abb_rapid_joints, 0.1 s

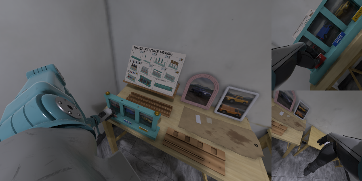R joints 45 85 -29 136 67 -77 51, 396 -334 343, 0 0 -100, 100 0 0, 96, tips 15 -12 123, 21 106 124, 4 106 125. L joints 30 84 -109 102 -59 -70 150, 273 535 52, 45 28 -85, -85 -17 -50, 0, tips 18 -53 119, 23 -66 125, 3 -64 126. Torso joints 377. Base. Head 51 39. Camera 100 66 665, 49 60 -63, 77 -64 0
T_ROB_R: MoveAbsJ [45.1,84.8,-29.2,136.4,67.3,-76.6,50.6], vmax, fine, tool0;
T_ROB_R: g_MoveTo 96.0;
T_ROB_R: Set_thumb [15.1,-12.0,123.1];
T_ROB_R: Set_index [21.2,105.6,124.2];
T_ROB_R: Set_middle [4.1,106.3,125.3];
T_ROB_L: MoveAbsJ [29.8,83.7,-109.1,102.4,-59.0,-70.4,149.6], vmax, fine, tool0;
T_ROB_L: g_MoveTo 0.0;
T_ROB_L: Set_thumb [17.6,-53.0,119.1];
T_ROB_L: Set_index [22.6,-66.3,125.4];
T_ROB_L: Set_middle [3.0,-63.6,125.6];
Set_torso [377.4];
Set_base [0.0,0.0,0.0];
Set_head [50.6,39.4];

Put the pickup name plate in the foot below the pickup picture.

T_ROB_R: MoveAbsJ [45.1,84.7,-29.2,136.4,67.3,-76.7,50.6], vmax, fine, tool0;
T_ROB_R: Set_thumb [15.0,-12.0,123.1];
T_ROB_R: Set_index [21.2,105.6,124.3];
T_ROB_R: Set_middle [4.0,106.3,125.3];
T_ROB_L: MoveAbsJ [29.9,83.3,-109.0,101.9,-58.8,-70.1,149.6], vmax, fine, tool0;
T_ROB_L: g_MoveTo 0.5;
T_ROB_L: Set_thumb [17.6,-57.2,118.1];
T_ROB_L: Set_index [22.3,-61.9,124.4];
T_ROB_L: Set_middle [3.7,-61.5,124.9];
Set_base [0.0,-0.3,0.0];
